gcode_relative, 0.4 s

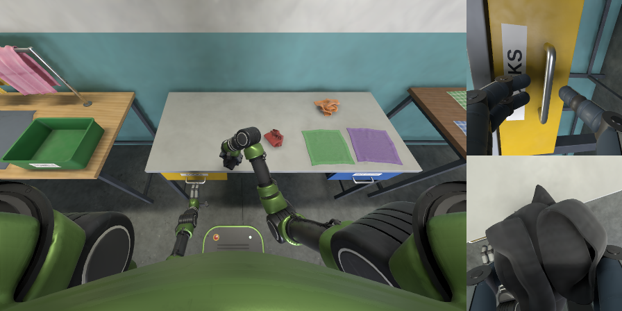R 473 10 932, 0 0 -100, -24 -97 0, 23, tips 0 -20 146, 12 21 147, -12 20 147. L 411 225 699, 99 0 -16, -16 0 -99, 32, tips 0 26 146, 12 -24 146, -12 -24 146. Base. Head 0 60. Camera 98 1 1637, 50 0 -87, 0 -100 0

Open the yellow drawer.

T1 G91 G1 X0.0 Y0.0 Z0.0 A0.0 B0.0 C0.0 S21.7
T2 G91 G1 X20.4 Y0.3 Z-5.1 A0.0 B0.0 C0.0 S32.3
